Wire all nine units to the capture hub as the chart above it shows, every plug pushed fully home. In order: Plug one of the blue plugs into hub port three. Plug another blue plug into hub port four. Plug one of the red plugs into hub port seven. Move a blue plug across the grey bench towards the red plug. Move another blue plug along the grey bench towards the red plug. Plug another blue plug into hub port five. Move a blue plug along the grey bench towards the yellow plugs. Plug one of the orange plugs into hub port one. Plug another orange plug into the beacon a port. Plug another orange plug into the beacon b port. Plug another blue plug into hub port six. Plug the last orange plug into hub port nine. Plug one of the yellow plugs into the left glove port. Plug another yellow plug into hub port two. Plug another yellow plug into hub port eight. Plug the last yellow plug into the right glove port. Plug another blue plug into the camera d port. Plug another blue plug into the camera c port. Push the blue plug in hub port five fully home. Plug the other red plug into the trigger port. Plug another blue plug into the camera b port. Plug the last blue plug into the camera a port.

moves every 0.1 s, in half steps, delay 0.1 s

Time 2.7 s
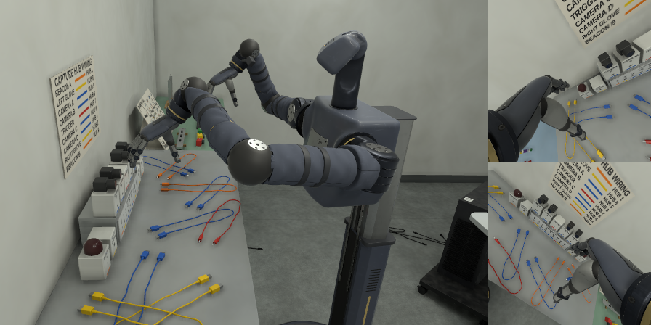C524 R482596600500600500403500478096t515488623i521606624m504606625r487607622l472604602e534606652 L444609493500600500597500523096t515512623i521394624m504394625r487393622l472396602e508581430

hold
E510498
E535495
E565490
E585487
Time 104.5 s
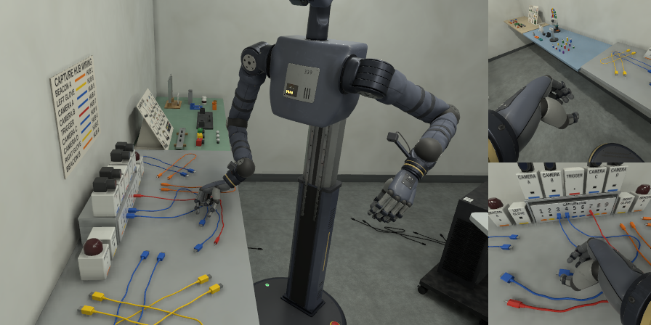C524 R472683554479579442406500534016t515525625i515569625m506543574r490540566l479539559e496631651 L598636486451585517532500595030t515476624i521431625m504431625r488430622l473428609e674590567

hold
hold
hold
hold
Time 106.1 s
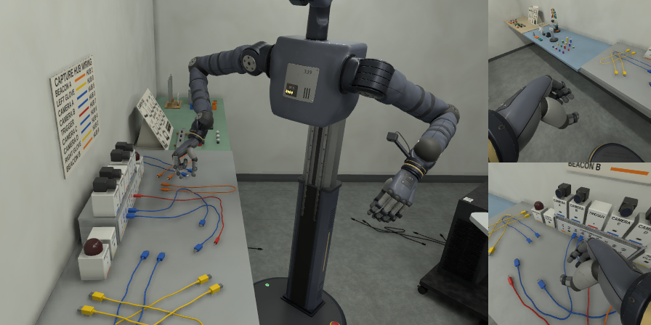C524 R454654572525583450406509467017t515524625i515570625m506544574r490540566l479539559e453572672 L598636486451585517532500595030t515476624i521431625m504431625r488430622l473428609e674590567

R500468551501488505500
R498472550500490504500e493406477
R500476547498492503500e509436496
R500478542500494504500e523462516
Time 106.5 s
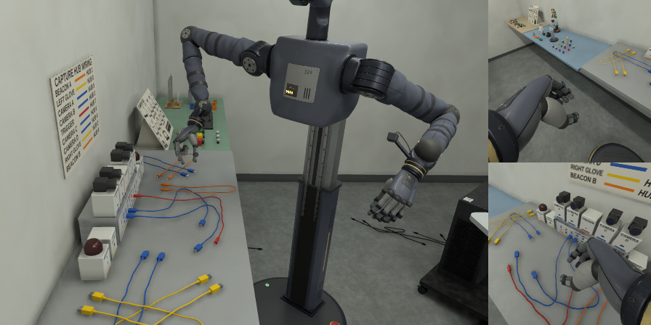C524 R454646584527584454410506457017t515524625i515570625m506544574r490540566l479539559e447544665 L598636486451585517532500595030t515476624i521431625m504431625r488430622l473428609e674590567

R502480539500496504500e534474537
R503482534500496504500e541482545
R503484534501496503500e549488550
R504482537499496502500e557488553
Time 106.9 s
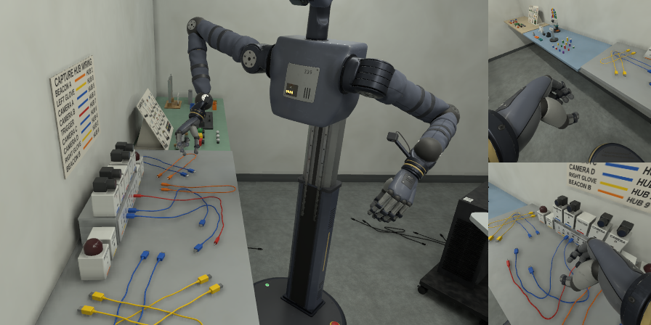C524 R454642593526585454411502454017t515524625i515570625m506544574r490540566l479539559e454537672 L598636486451586517532500595030t515476624i521431625m504431625r488430622l473428609e674590567

R505482538499496502500e565492555
R505482543499498502500e574496556
R505480543e584500557
R504486528e564504541
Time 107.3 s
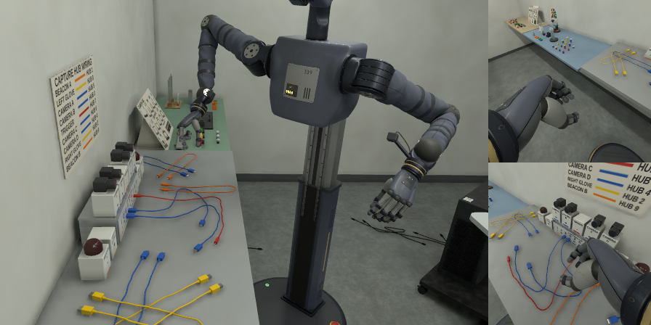C524 R455638602525585455412500452017t515524625i515570625m506544574r490540566l479539559e468535684 L598636486451585517532500595030t515476624i521431625m504431625r488430622l473428609e674590567

Re528504519
hold
R497500498
hold
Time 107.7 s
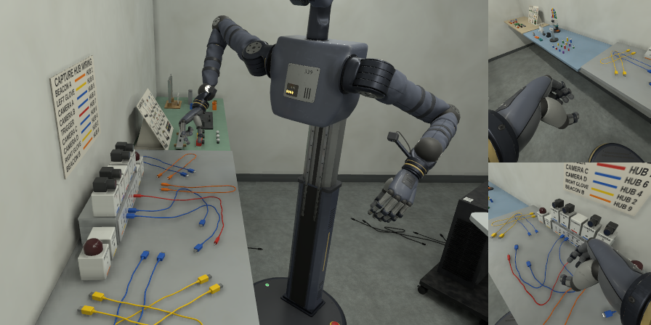C524 R456636606525585454412500452017t515524625i515570625m506544574r490540566l479539559e477535690 L598636486451585517532500595030t515476624i521431625m504431625r488430622l473428609e674590567

hold
B500500497
B500500490
B500500481
